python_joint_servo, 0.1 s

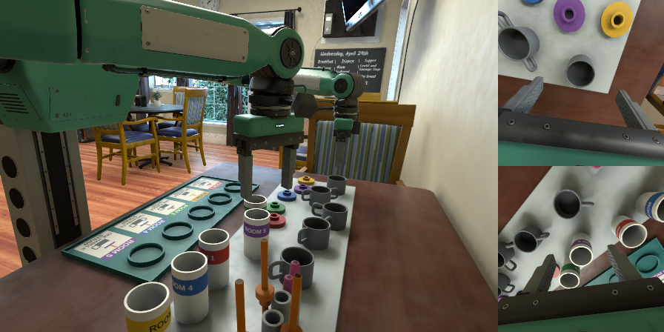R joints 88 27 -92 85 -92 87 -90, 655 -112 158, 0 1 -100, -54 -84 -1, 77. L joints 81 37 -86 64 85 -85 28, 742 319 115, 0 -1 -100, -1 100 -1, 108. Torso joints 603. Base. Camera 791 -539 326, -36 89 -28, 93 38 2
right.servo_j([1.532, 0.475, -1.600, 1.479, -1.601, 1.510, -1.562])
right.gripper.move(0.077)
left.servo_j([1.421, 0.639, -1.501, 1.117, 1.477, -1.489, 0.484])
left.gripper.move(0.108)
torso.move(0.603)
base.move(0.000, 0.000, 0.000)

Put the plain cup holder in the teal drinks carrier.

left.servo_j([1.396, 0.631, -1.505, 1.107, 1.459, -1.465, 0.483])
left.gripper.move(0.081)
